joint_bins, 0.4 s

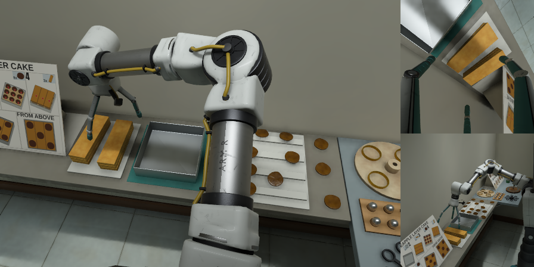R joints 118 7 -110 93 104 -58 -21, 624 164 930, 16 23 -96, -23 95 19, 175, tips 0 -96 200, 83 48 200, -83 48 200. Torso joints 277. Base. Camera 8 -210 1610, 64 9 -77, 11 -99 -2

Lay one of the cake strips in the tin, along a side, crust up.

145 98 117 98 177 98 146 255 128 128 128 128 128 128 128 128 128 128 128 128 128
